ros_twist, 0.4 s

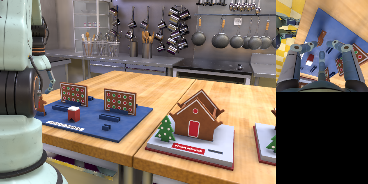R 309 257 119, 0 0 -100, 100 0 0, 30, tips 0 -23 147, 20 11 147, -20 11 146. Base. Camera -362 -467 385, 88 37 -28, 40 -92 3

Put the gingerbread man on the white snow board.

twist: {linear: {x: 0.000, y: 0.000, z: -0.099}, angular: {x: 0.00, y: 0.00, z: 0.00}}
gripper: {position: 0.018}
thumb: {thumb_x: 0.000, thumb_y: 0.013, thumb_z: -0.001}
index: {index_x: -0.013, index_y: -0.005, index_z: 0.000}
middle: {middle_x: 0.010, middle_y: -0.008, middle_z: 0.000}
cmd_vel: {linear: {x: 0.000, y: 0.000}, angular: {z: 0.000}}
